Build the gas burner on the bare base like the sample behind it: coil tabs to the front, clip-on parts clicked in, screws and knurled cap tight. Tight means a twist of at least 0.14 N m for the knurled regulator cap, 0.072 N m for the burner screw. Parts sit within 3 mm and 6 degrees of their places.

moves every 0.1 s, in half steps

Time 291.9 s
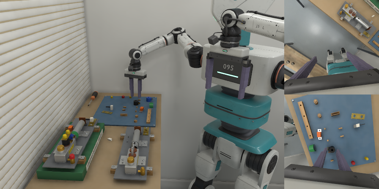C522 R488654622500600499410500543039e554563648 L575589474500600500435500576128e627535421

R501518506
R500512500
R500508498
hold
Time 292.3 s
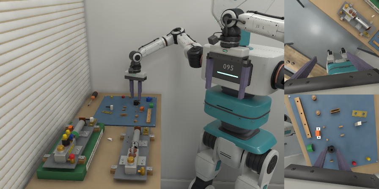C522 R488657622500600500410500543039e553563648 L575589474500600500435500576128e627535421

hold
hold
R500508502
R500516502
R498520500
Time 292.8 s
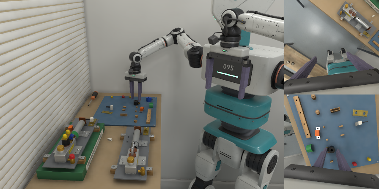C522 R488658623500600500410500543039e553563648 L575589474500600500435500576128e627535421

R500518500
R500512500
R500508500
hold
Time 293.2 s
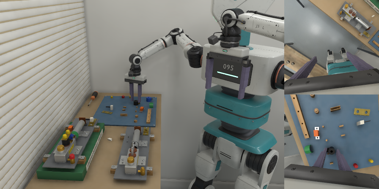C522 R487661623500600500410500543039e551564648 L575589474500600500435500576128e627535421

hold
hold
R500500500500498500460
hold
R500500500500500500500
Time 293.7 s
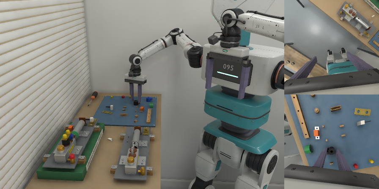C522 R487662623500600500409500542029e551564648 L575589474500600500435500576128e627535421

hold
hold
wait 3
R501478494e508504502
R500458484
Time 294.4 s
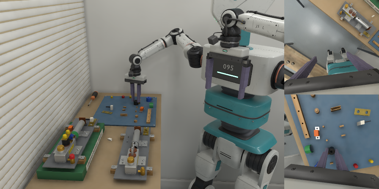C522 R488660622500600500409500542028e552564648 L575589474500600500435500576128e627535421

R500454451500496500500
R502458416500494500500
R500464389500494500500
R501468377500492500500
